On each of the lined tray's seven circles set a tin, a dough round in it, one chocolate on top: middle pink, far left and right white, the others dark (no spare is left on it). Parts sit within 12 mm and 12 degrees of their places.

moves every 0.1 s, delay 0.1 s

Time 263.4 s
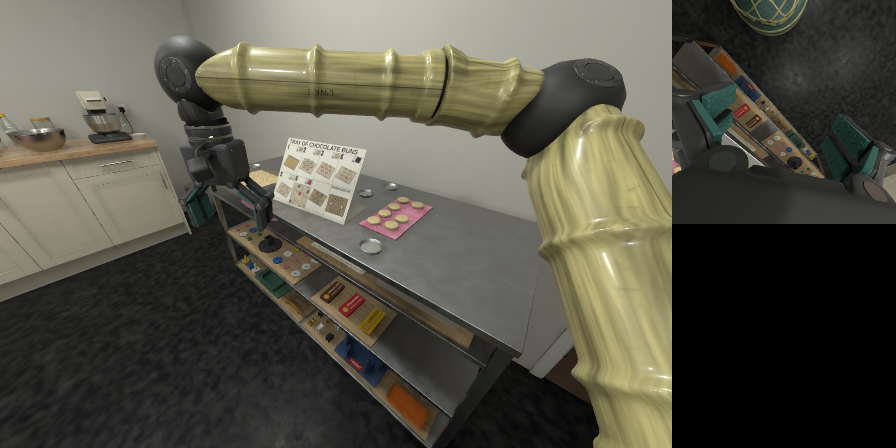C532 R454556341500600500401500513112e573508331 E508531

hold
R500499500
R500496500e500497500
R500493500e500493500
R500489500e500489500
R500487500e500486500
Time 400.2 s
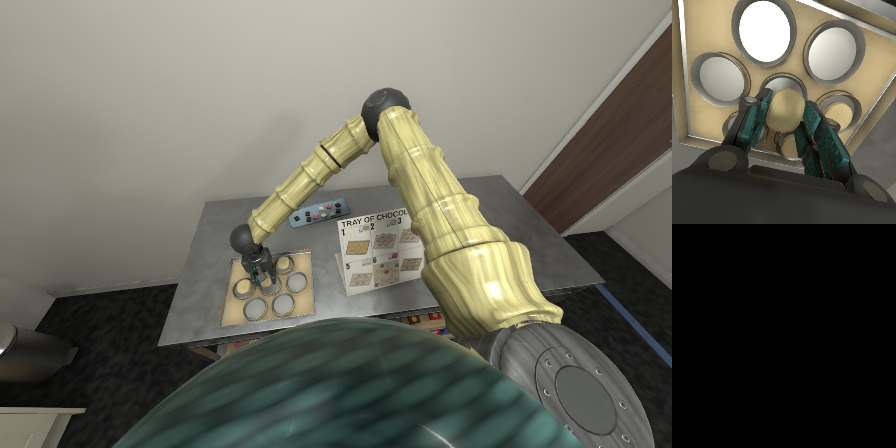C550 R440686343500600500401500486042e531561382 E480550

R501500501
R502500501
hold
hold
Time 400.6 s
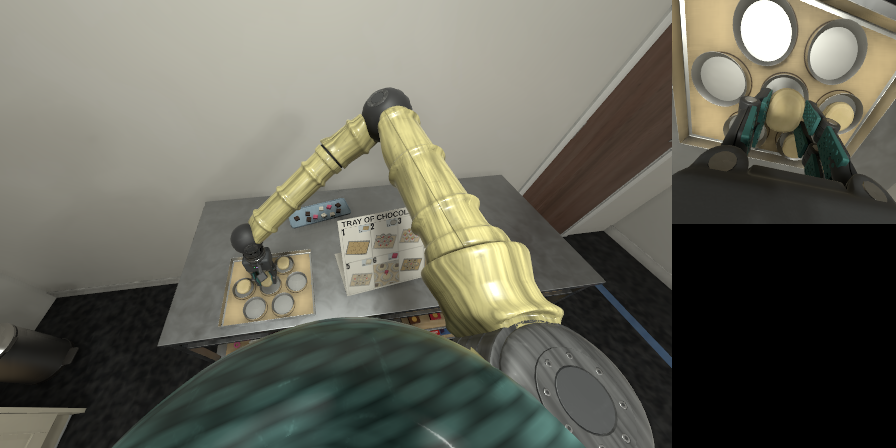C550 R440686343500600500401500486042e531560382 E480550

hold
R500512501
R500523501
R500523502
R500516501
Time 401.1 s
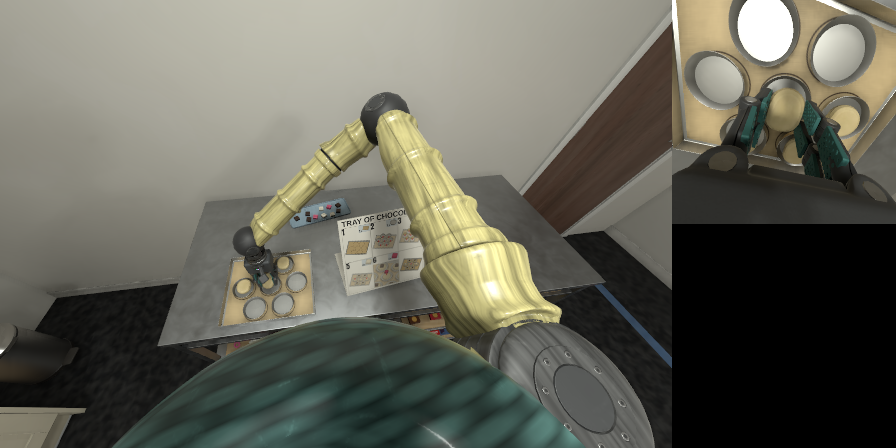C550 R440691343500600500401500486042e530564382 E480550

R500508500
hold
hold
hold
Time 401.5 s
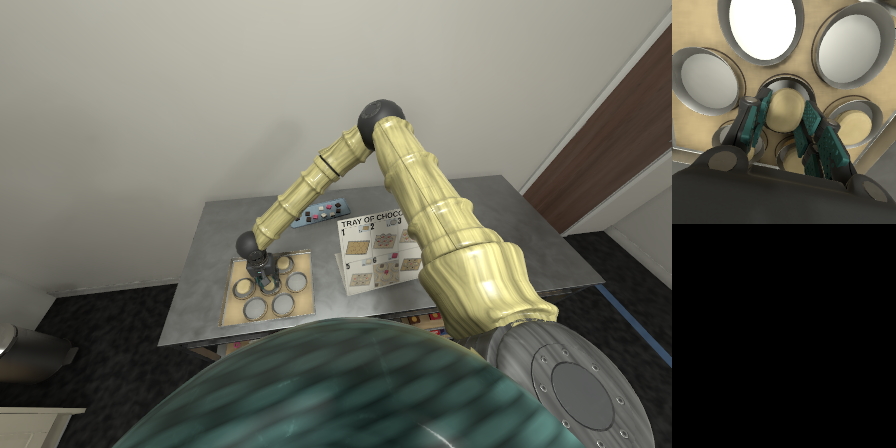C550 R440695344500600500401500486042e529567382 E480550

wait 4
R499500499500500499520
hold
hold
hold
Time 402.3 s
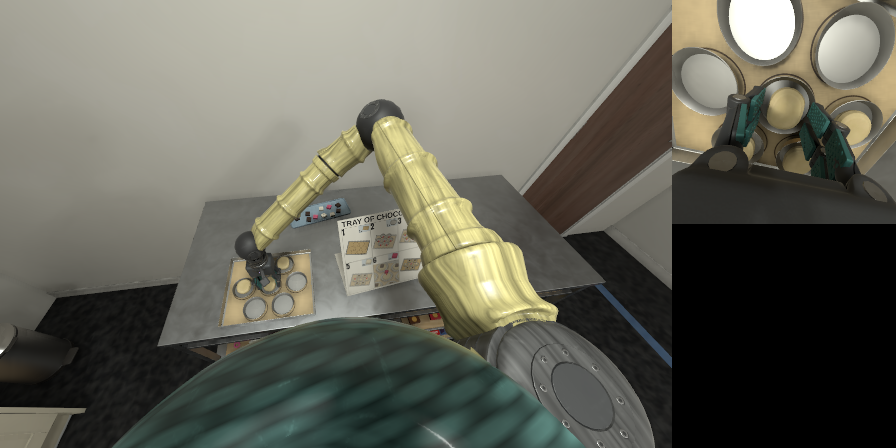C550 R440695343501600500401501486062e528567382 E480550

R501493501
R501481502
R506470512
R515463527e533476502
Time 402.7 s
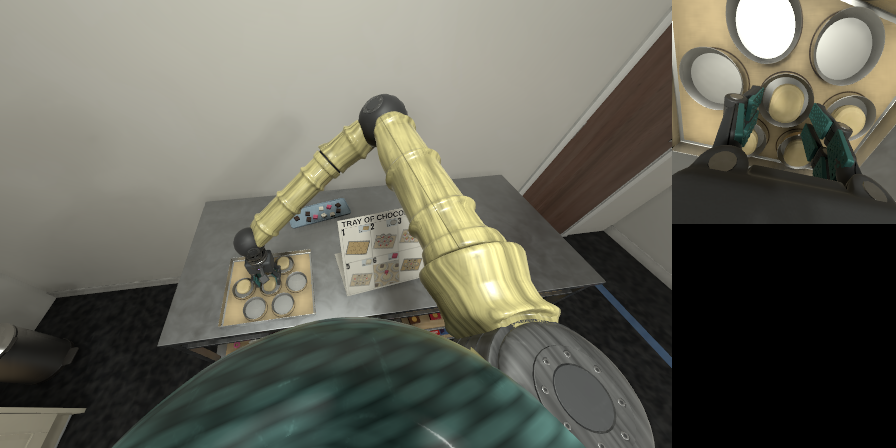C550 R440690344501600500401501486062e530564382 E480550

R524467543
R530479553
R532489558
R533496557
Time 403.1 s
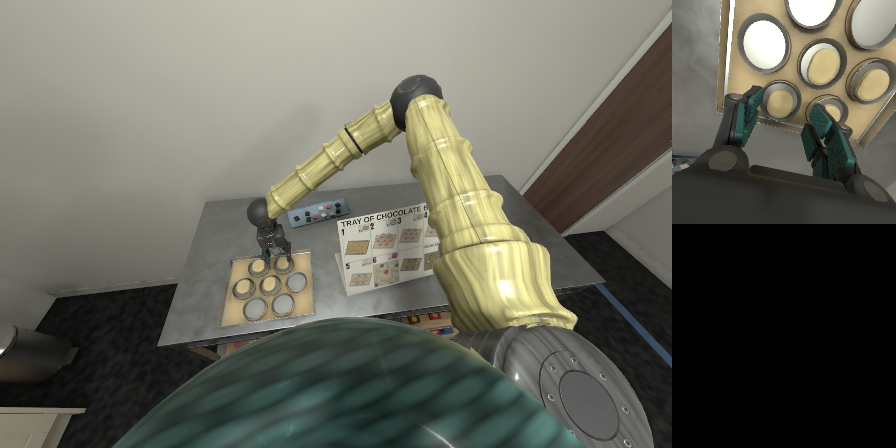C550 R451678364500600500401500486062e546555382 E480550

R537499556
R542500553
R548500547e547503495
R552500541501499500500e549504493
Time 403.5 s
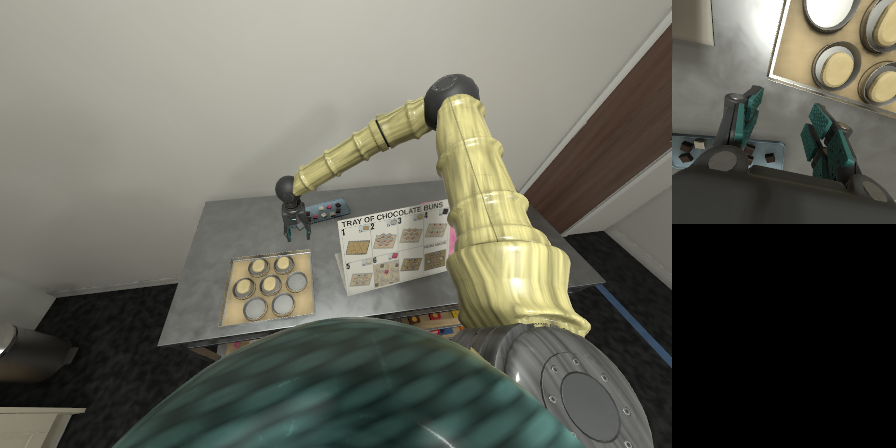C550 R468678387500600499401500486062e566554382 E480550

R556500535
R560499530
R562499524
R563499520
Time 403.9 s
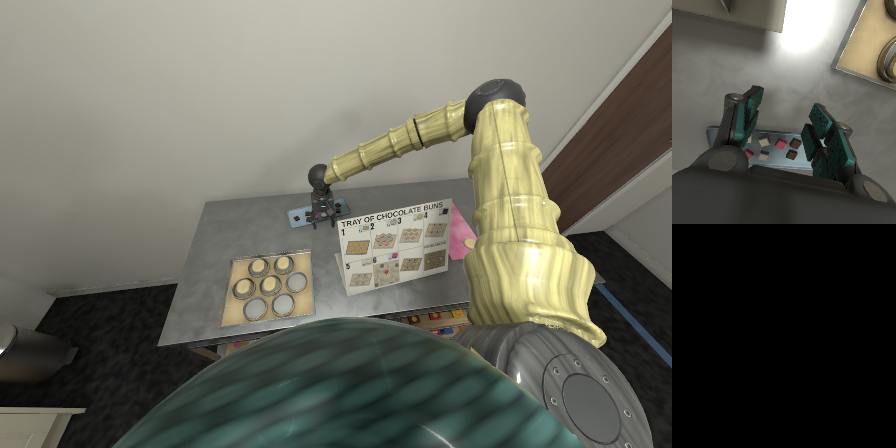C550 R493678402500600500401500485062e588555378 E480550

R565499519
R565500518
R563499517e548505476
R564500517e545506475
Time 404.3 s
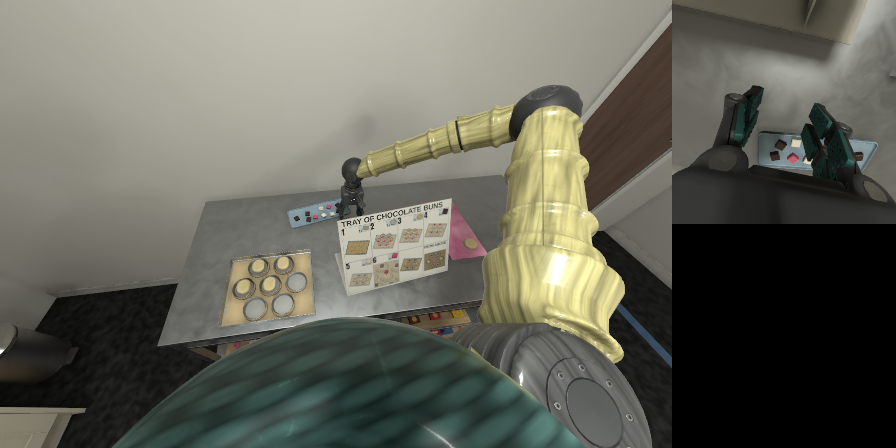C550 R521678410500600500401500485062e611555369 E480550

R564499518e542506474
R564499518500500499500e539507474
R563500517
R564499518
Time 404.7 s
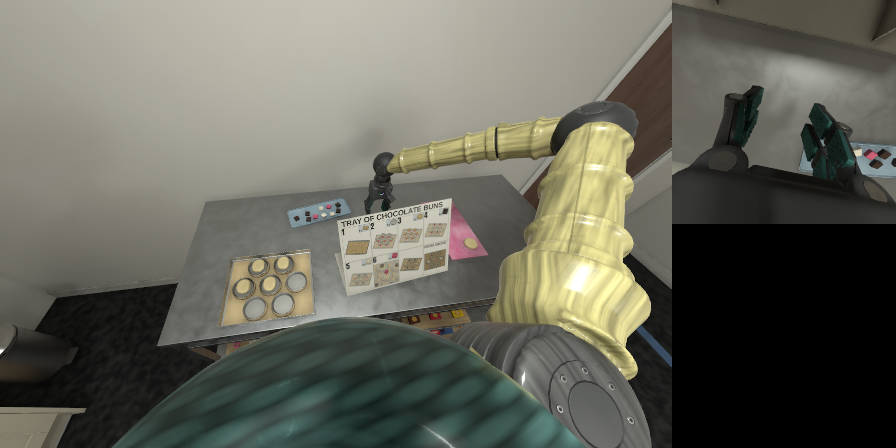C550 R549677418500600500401500485062e630558357 E480550

R565499517
R563499517
R563499517
R564499518
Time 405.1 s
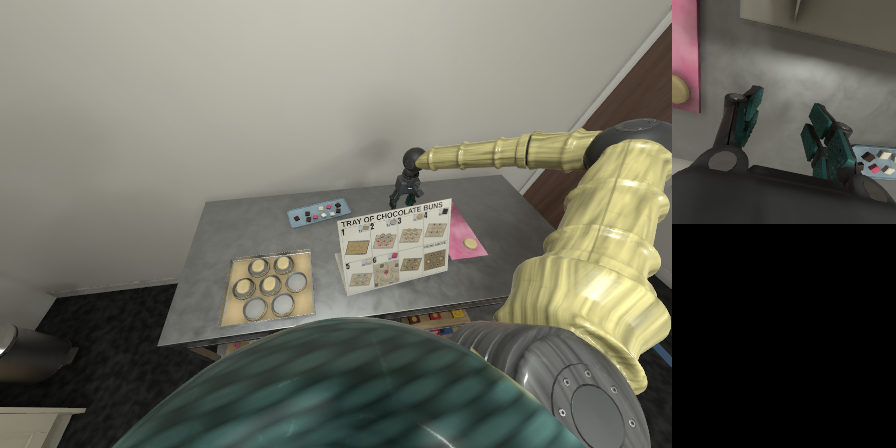C550 R577677426500600500401500485062e643561346 E480550

R564499516
R565499512
R566499503
R564499491
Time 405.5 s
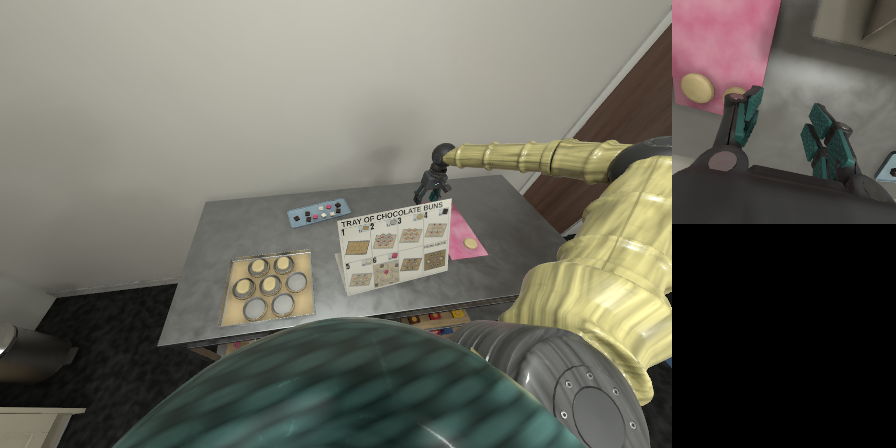C550 R606677432500600499401500485062e652565337 E480550

R560499476
R552498462
R543499452500499499500
R535500446
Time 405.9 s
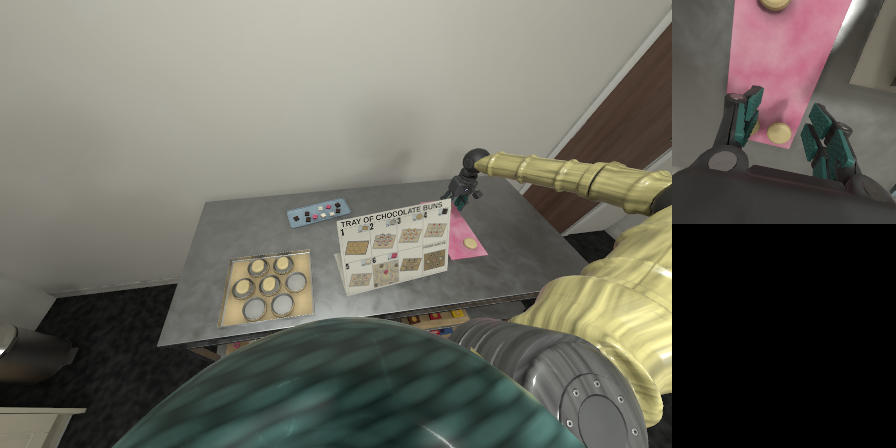C550 R630677419500600500401500485062e665572318 E480550

R528504443500500499500
R525511443e519534436
R520516451
R511519467
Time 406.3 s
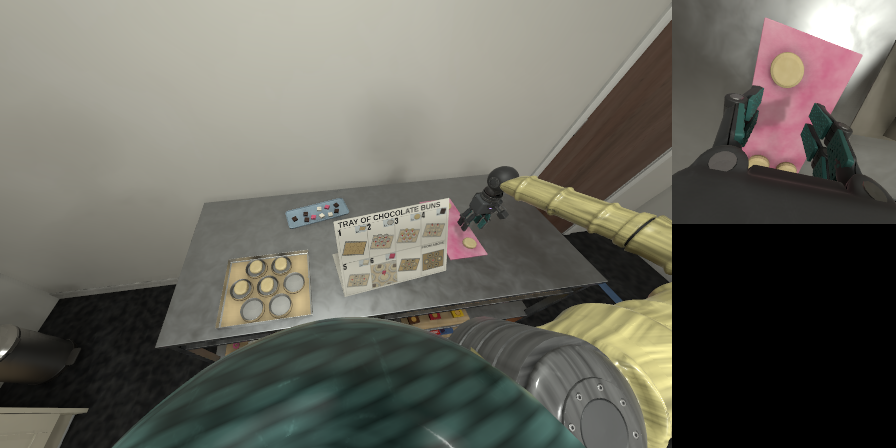C551 R641682395500600500401500484062e672588287 E480550

R501516482
R496507492
R494499497
hold
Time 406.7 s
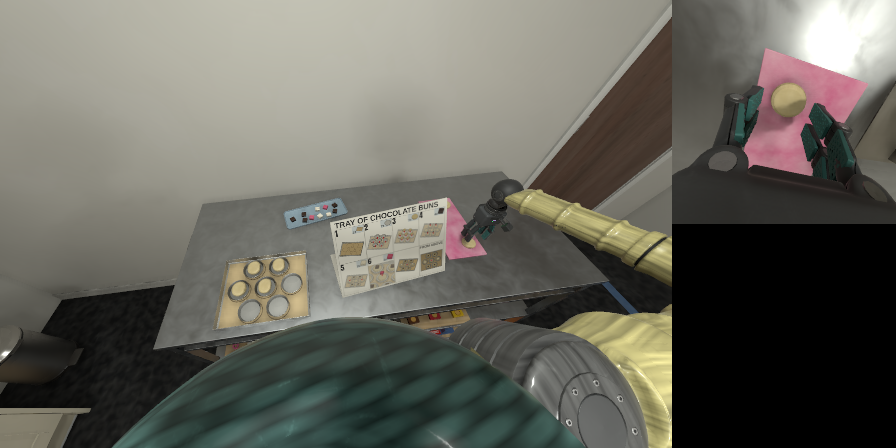C551 R640688387500600500401500485062e670592275 E480550

hold
hold
hold
R495500498
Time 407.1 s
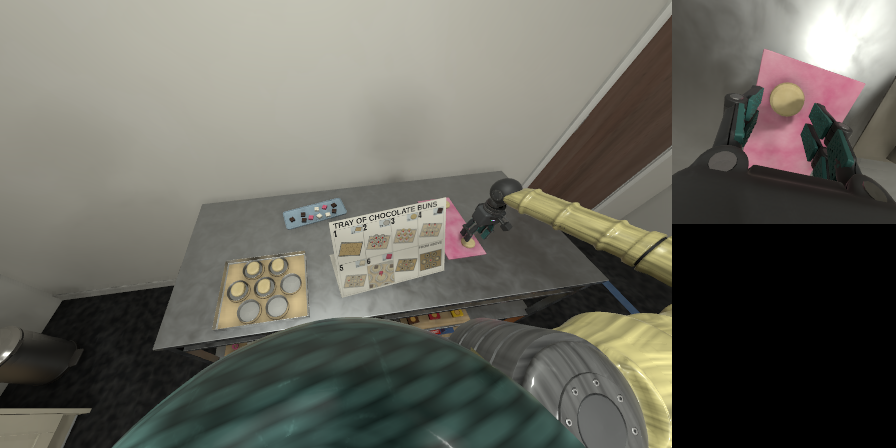C551 R638687387501600500401501485062e669592275 E480550

R494500498
hold
hold
hold
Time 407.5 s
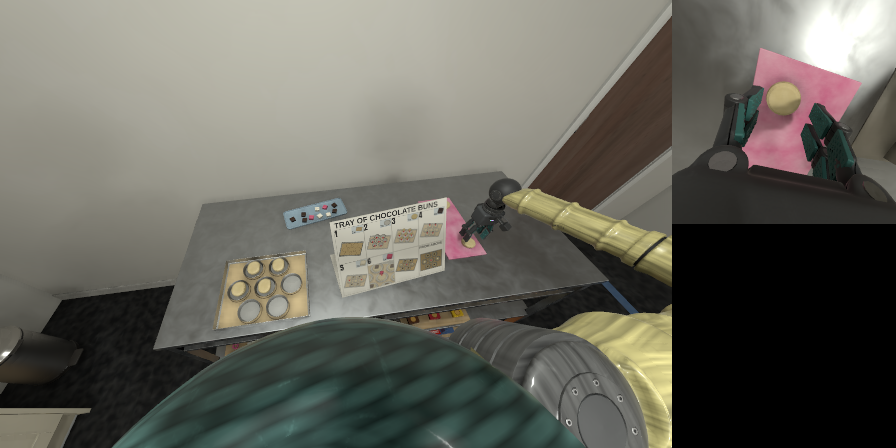C551 R638687387501600500401501485062e670592275 E480550

R499509498500500501504
R500518497
R501524497
R502525498
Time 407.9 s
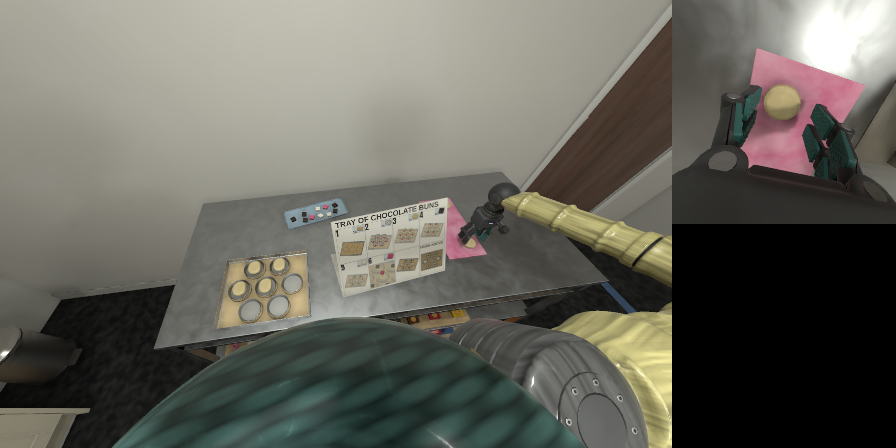C551 R639691386500600500401500485066e671592277 E480550

R501521499
R500514499
R499507499
hold
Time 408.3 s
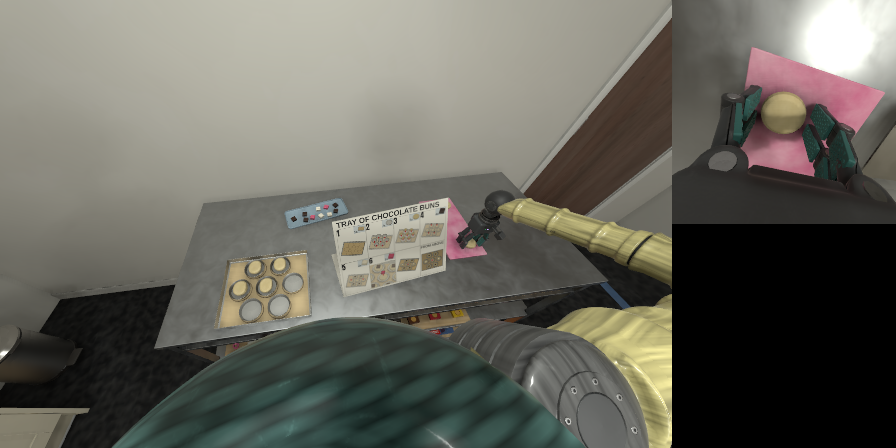C551 R641699387500600500401500485066e672590280 E480550

hold
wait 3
R500501499
R501502499
hold
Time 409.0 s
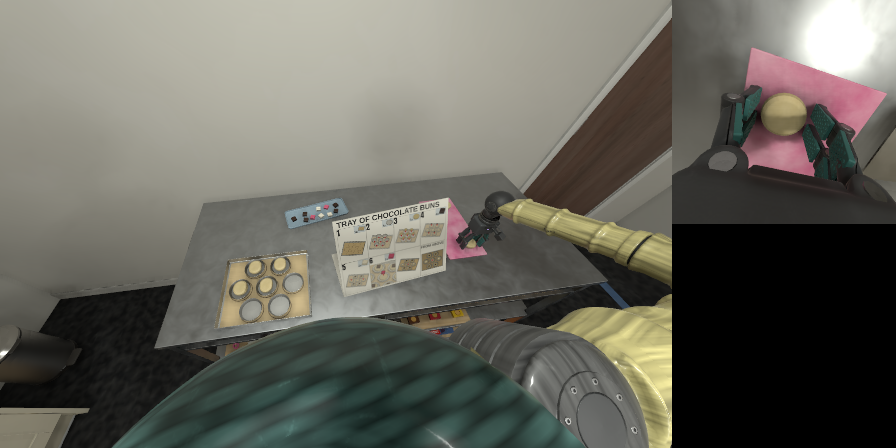C551 R642699387500600500401500485066e672590281 E480550

hold
R499500499500500500478
hold
hold
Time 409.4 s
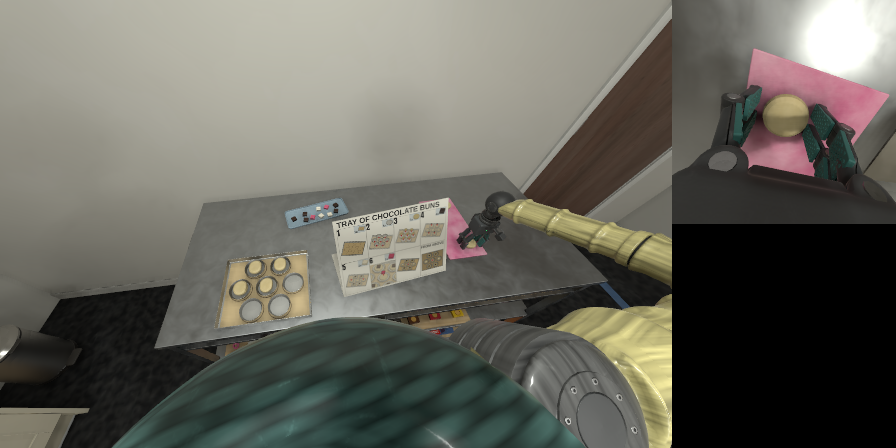C551 R642699387500600500401500485063e672590281 E480550

hold
R499502499
R499491500
R498478501
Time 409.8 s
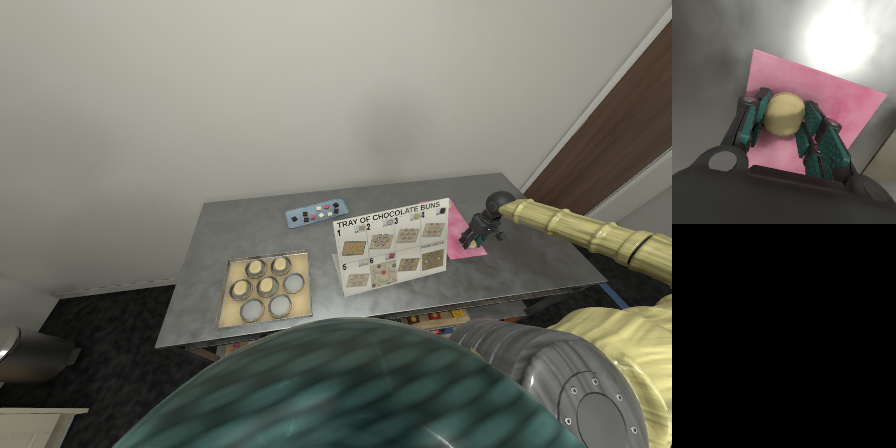C551 R643698387500600500401500485044e673590281 E480550

R493464510
R486456522
R478461538
R471472549
